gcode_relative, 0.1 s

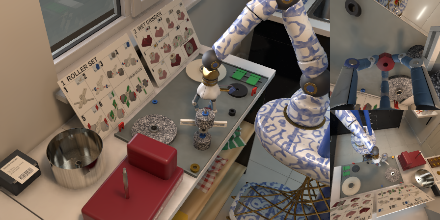R 410 153 946, -1 0 -100, 5 100 0, 31, tips 0 -23 145, 22 12 146, -20 11 145. Base. Camera -33 1182 1961, 39 -63 -67, -84 -54 1

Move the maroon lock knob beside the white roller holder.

G91 G1 X1.3 Y0.8 Z-11.6 A0.2 B0.0 C1.9 S16.1
